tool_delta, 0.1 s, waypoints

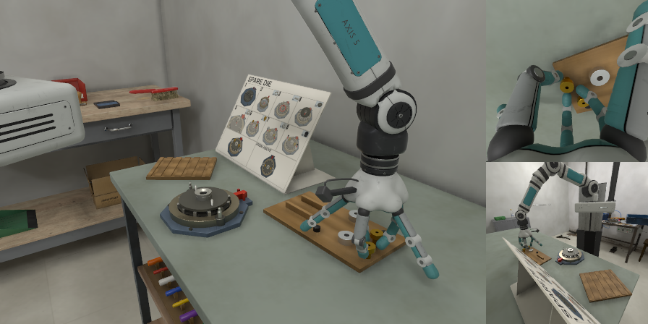R 220 395 564, 0 100 0, 63 0 78, 33, tips 0 -24 146, 113 -36 129, 15 20 147, -15 20 147, -113 -37 129. Base. Camera 433, -1 37 93, 100 3 0

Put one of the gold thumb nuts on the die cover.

R500500500500499499493t500505500i501500500m497496500r503496500l501500500 B500500500
